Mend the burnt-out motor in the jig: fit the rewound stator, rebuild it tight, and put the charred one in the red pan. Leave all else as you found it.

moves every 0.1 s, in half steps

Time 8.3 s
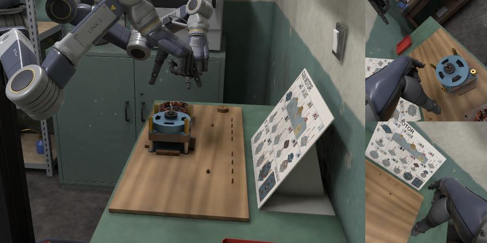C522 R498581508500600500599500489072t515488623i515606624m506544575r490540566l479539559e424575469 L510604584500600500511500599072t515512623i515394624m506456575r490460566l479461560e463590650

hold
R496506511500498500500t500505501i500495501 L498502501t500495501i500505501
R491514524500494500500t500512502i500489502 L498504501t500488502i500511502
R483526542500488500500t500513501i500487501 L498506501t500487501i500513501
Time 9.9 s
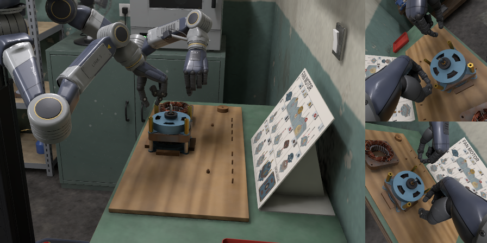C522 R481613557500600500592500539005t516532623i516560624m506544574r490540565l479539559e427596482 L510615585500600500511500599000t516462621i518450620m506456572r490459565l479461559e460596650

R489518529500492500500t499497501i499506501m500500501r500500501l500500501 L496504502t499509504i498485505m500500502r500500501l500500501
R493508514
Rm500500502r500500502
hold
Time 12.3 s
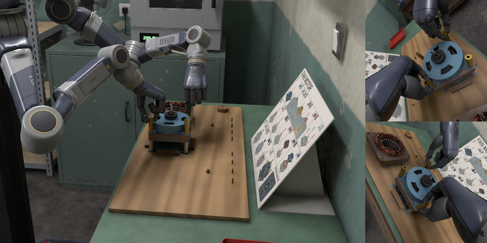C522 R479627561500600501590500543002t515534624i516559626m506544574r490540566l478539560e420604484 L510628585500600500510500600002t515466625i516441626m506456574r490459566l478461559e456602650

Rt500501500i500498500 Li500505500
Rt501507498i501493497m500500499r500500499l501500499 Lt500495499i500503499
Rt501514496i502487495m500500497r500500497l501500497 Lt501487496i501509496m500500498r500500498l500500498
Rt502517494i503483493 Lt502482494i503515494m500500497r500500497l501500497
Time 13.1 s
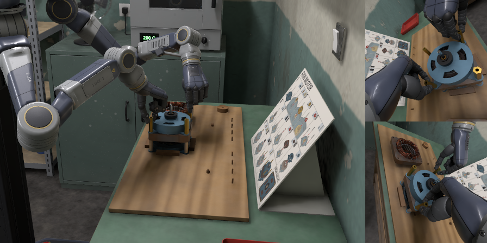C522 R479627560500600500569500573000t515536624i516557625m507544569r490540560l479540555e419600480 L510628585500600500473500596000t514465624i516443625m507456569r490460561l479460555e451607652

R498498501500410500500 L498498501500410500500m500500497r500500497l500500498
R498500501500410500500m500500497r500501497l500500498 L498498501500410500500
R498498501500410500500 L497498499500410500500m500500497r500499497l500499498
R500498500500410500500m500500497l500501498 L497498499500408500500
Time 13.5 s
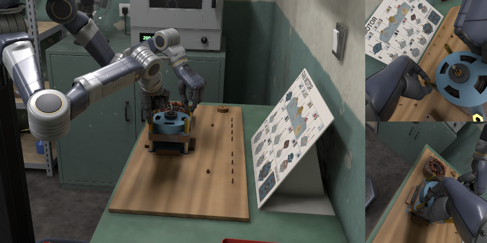C522 R479627560500600500507500600000t516536624i516557625m507544565r490541557l479540552e427592480 L510628585500600500418500557000t514465624i516443625m507456566r491459558l479459553e443615650

R500498500502416499500t501512496i502487495l500501499e557472530 L497498499500416500500t503487496i502512496
R498498501502450499500t500504499i501496499m500500501l500500501 L497498499500450500500t501496499i501504499m500500501r500500501
R498498501500494500500t499499500i500501500r500500501 L497498499500494500500t500501500i500499500r500501501l500501501
R498500501498546501500t499498500i500502500 L496498500501544502500t501502500i500498500
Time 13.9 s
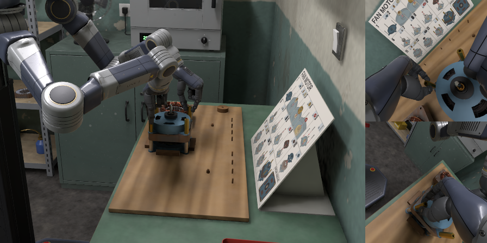C522 R479627561500600500484500599003t516534624i516559625m507544566r490541558l478540553e434589483 L510628584500600499407500536003t513466624i516442625m507456566r491459558l478460553e442616646

R498500501498584501500t499497500i499503500 L496500502503584501500t501503500i499497500m500500501
R496498500500598500500 L499500503500600500500t500503500i499497500
R496498502499600498500i500502500e446548497 L499498503497602499500
R498500501499600498500 L499498503497600499500t500501500m500500501r500500501l500500501
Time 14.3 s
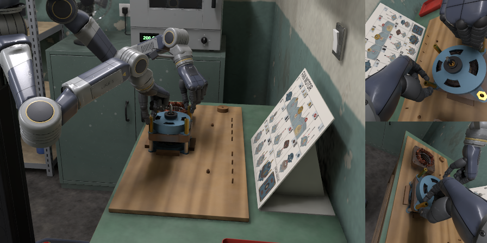C522 R479627560500600500555500584006t515532624i516561625m507544566r490541558l478540553e422597479 L509628585500600500455500589007t514469624i515439625m507456567r491460558l478460553e445612652

R498500501500600500500i500501500 L499500503500600500500t501501500i500499500m500500502r500500502l500500503
R498498501500602500500m500499503r500500503l500500502 L498498501500604500500t501500500i500499500m500499503r499499504
R498498501500606500500t500501500i500499500m500500506r500498505l500499506 L498498501498608501500t501498500i500501500m499501506r500501505l501501504
R498500501500608500500t500502500m499500507r500500507 L498498501498608501500r500500505l501501504
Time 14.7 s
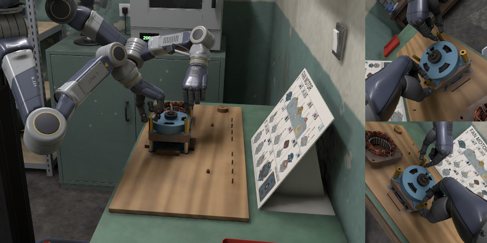C522 R479627560500600501598500520006t515532624i516562626m507544570r491539562l478539557e421606487 L510628585500600500533500594006t515469624i515438625m506457572r490460564l479461558e458599649

R498500501498608501500t501507498i501493498m499500504r499500504e555522583 L500498500500604500500t501493498i501507498m500501502r500500502l501500502
R498500501498580501500t500504500i500496500m500500503r499501503l501500502 L498496501500578500500t500496500i500504500m500500501r500500502l500500501
R496500502497538499500t500504499i500496499m500500501r500500501l501500500 L498496501498536501500t501496499i501504499r500500501
R496500500496482502500t500510497i501491497m500500498r500501498l500501498 L496498502500482500500t501491497i502510496m500500498r500499498l500500498
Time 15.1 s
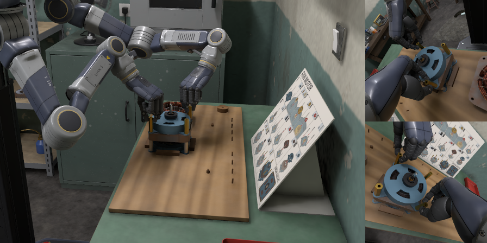C522 R479627561501600501597500476001t515535624i516559625m506544574r490540566l479539559e428610500 L510628585499600499570501572001t515465624i516441625m506457574r490460566l479461559e467586638

R496502502498428501500t501516494i502486494m500500497r500500497l501500497e467486440 L496500500502428499500t502485494i503516493m500500497r500500497e468554557
R496500500500398500500t501513495i502487495m500500497r500500497l501500497 L496500502502398499500i502514495m500500497r500500497l501499497
R496500500500390500500t501515495i502487495m500500497r500500497l501501498 L496498502500390500500t502485495m500500497r500500497l501499497
R497500499500392500500m500500497r500500497l500500498 L498498501497392499500m500500497r500500497
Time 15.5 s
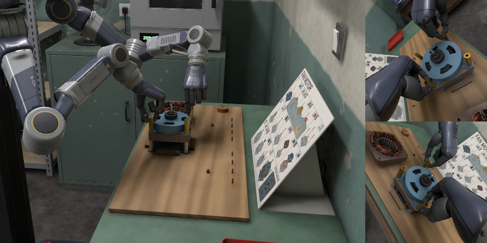C522 R479627561499600500588501548000t515536623i516558625m506544570r490540562l479540556e420605486 L510628585500600500503500600000t514464623i516442625m506457570r491460561l479460555e457600651

R497500499500396500500m500500497r500500497l500500498e496450450 L497498499499396498500m500500497r500500497l500500498
R497500499502398499500m500500497r500500497l500500498 L497498499500398500500
R499500498502398499500 L497498499498398501500m500500497r499499497l500500498
R500500500502398499500m500500497r500501498l500501498 L497500499500398500500
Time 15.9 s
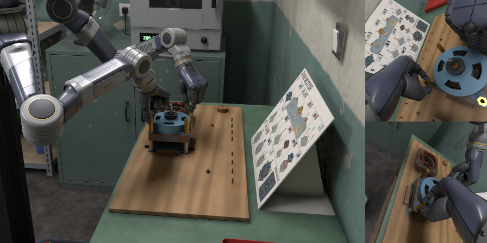C522 R479627560500600499530501595000t515536624i516558625m506544567r490540559l479540553e423595479 L510628585499600500432500573000t514464623i516442625m506456566r490459558l479460553e445612653

R500500500502394499500 L497500499502396499500t504486495m500500497l500499498
R500498500503404501500m500500497r500501498l500501498 L497498499499406498500
R501498502503444501500 L497498499499444498500i502514494m500499498r500499499l500499499
hold
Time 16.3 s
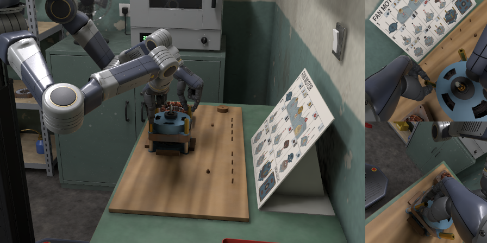C522 R479627560500600500477499597000t516536624i516558625m506544564r490541557l478541551e434590484 L510628585500600499404500529000t514464623i516443625m506456564r490459557l478459551e442616646

Rm500501499r499502499l500501500 L497498497
Lm500499499r500499499
Rt500509497i501491497r500501500 Lt502491497i501509497m500500499
R498498501500502500500t500502499i500498499m500499500r501499500l500499500 L497498497500502500500t500498499i500502499m500501500r500501500
R498498501500516500500t500499500i500501500m500499501 L497498497500518500500t500501500i500499500m500501501r500501501e506496513
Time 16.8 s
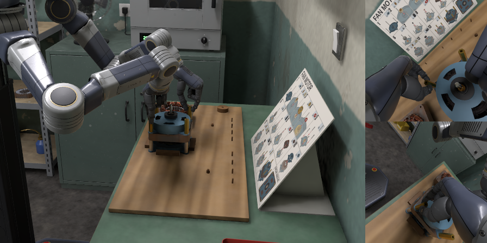C522 R479627560500600501476499597001t516535624i516558625m506545563r490543556l478542551e434590484 L510628585500600500404500528001t514465623i516442625m507455563r490458556l478459551e442615646

R498500501500554500500t500498500i500502500r500499500e466512476 L497498499500556500500t501502500i500498500
R498500501498588501500t500498500i500502500 L498498501500588500500
R496498502500600500500 L498498501499600498500
R496498502500600500500 L499498503499600498500
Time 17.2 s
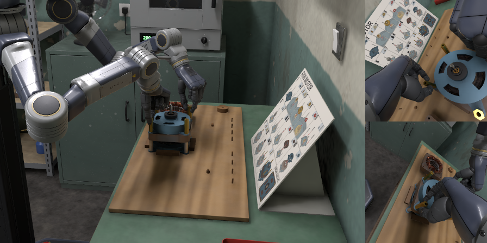C522 R479627560500600500533500594005t516533624i516561625m507544564r490541556l478541551e424594479 L509628584500600500435499576004t515467624i516440625m507456564r490459557l478459551e445612653

R498498501500598500500 L499498503498598501500
R498500501500596500500 L501498502498596501500t499500500
R498500501500600500500 L501498502497600499500
R500498500499606498500t499500501i499501501m500499507r500499506l501499506 L498498501498606501500t500501501i499499501m500501507r500501505l501502505
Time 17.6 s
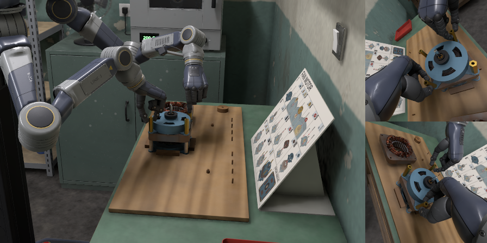C522 R479627560499600501588500547005t516533624i516561625m507544564r490541556l478541551e420602483 L509628585500600500504500600005t514467624i516440625m507456564r490459557l478459551e455602652

R500498500497608499500t499503501i500498501m500499511r500499510l501498509e550530574 L498498501500608500500t501497501i500502501m500501510r500501509l501502508
R498500501498606501500t499504500i500496500 L500498500499604498500i500503500
R498500501498576501500t500505499i501495499m500501504l500500503 L498496501497574499500t501496499i501504499
R497500499498534501500t501510497i501491497m500501498r500500499l500501498 L497498499500532500500t501491497i502510497m500499499r500500499l500500499
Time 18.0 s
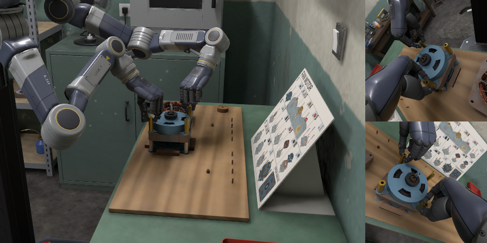C522 R479627561500600501598500481002t515534625i516560626m507543574r490540566l479539560e429608498 L510628584500600499566500575003t515466625i516440626m507457573r490460565l479461559e467587640

R497500499498478501500t502515494i503485494m500500497r500500497l501500497e492492477 L496500502502476499500t501485494i502515494m500500497r500500497l500500497
R496500500498424501500t502517494i503485494m500500497l501501497 L496500502502424499500t501484495i502516494m500500497
R496500500497396499500t502517494i503485494m500500497r500500497l501501498e451472417 L496498502500396500500t502484494m500500497r500500497l501499498e448574571
R496500502499388498500m500500497r500500497l500500498 L496498502500390500500m500500497r500500497l501499498
